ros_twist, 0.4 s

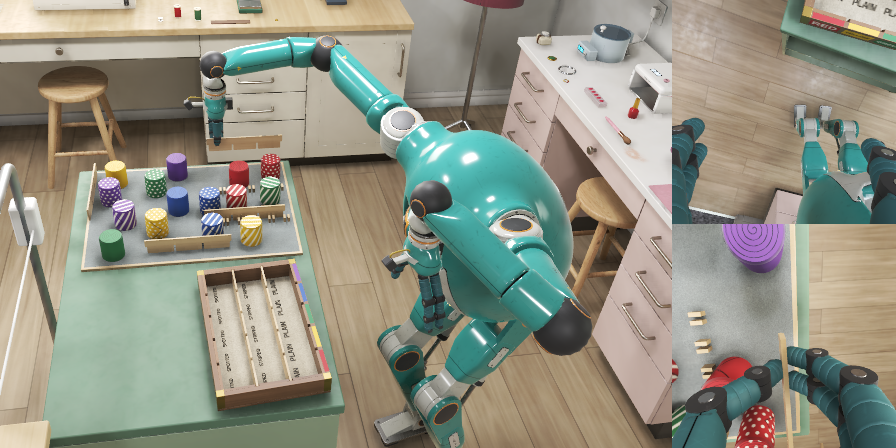R 447 -612 114, -1 -6 -100, -26 -96 6, 0, tips 0 -7 144, 12 7 146, -12 8 146. L 329 251 248, -1 -1 -100, 0 -100 1, 126, tips 0 75 145, 12 -74 147, -12 -74 147. Base. Camera 953 1077 1242, -37 -69 -63, -90 43 6

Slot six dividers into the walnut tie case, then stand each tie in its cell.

right_twist: {linear: {x: 0.065, y: 0.201, z: 0.033}, angular: {x: -0.03, y: -0.01, z: 0.03}}
right_gripper: {position: 0.000}
right_thumb: {thumb_x: 0.000, thumb_y: 0.000, thumb_z: 0.000}
right_index: {index_x: 0.000, index_y: 0.000, index_z: 0.000}
right_middle: {middle_x: 0.000, middle_y: 0.000, middle_z: 0.000}
left_twist: {linear: {x: 0.000, y: 0.000, z: 0.000}, angular: {x: 0.00, y: 0.00, z: 0.00}}
left_gripper: {position: 0.126}
left_thumb: {thumb_x: 0.000, thumb_y: 0.000, thumb_z: 0.000}
left_index: {index_x: 0.000, index_y: 0.000, index_z: 0.000}
left_middle: {middle_x: 0.000, middle_y: 0.000, middle_z: 0.000}
cmd_vel: {linear: {x: 0.000, y: 0.000}, angular: {z: 0.000}}
